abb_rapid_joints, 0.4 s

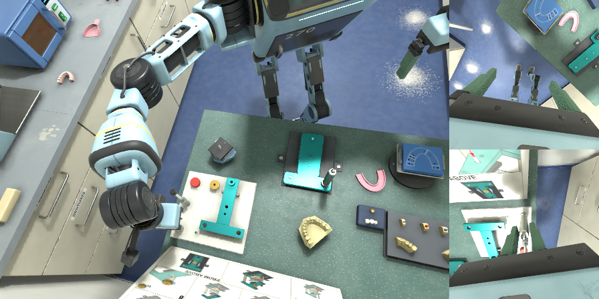R joints 130 58 -91 60 91 -100 18, 569 -542 91, 0 0 -100, -29 -96 0, 24. L joints 144 31 -82 106 -63 103 -100, 420 112 214, 0 0 -100, 0 -100 0, 110. Torso joints 376. Base. Camera 725 -340 733, -43 -4 -90, 24 96 -15
T_ROB_R: MoveAbsJ [130.0,58.3,-90.5,59.6,90.7,-100.3,18.3], vmax, fine, tool0;
T_ROB_R: g_MoveTo 23.8;
T_ROB_L: MoveAbsJ [144.3,31.1,-82.0,105.9,-62.9,103.2,-100.3], vmax, fine, tool0;
T_ROB_L: g_MoveTo 110.0;
Set_torso [376.0];
Set_base [0.0,0.0,0.0];

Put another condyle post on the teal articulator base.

T_ROB_R: MoveAbsJ [130.0,58.4,-90.5,59.9,90.6,-100.3,18.2], vmax, fine, tool0;
T_ROB_R: g_MoveTo 10.8;
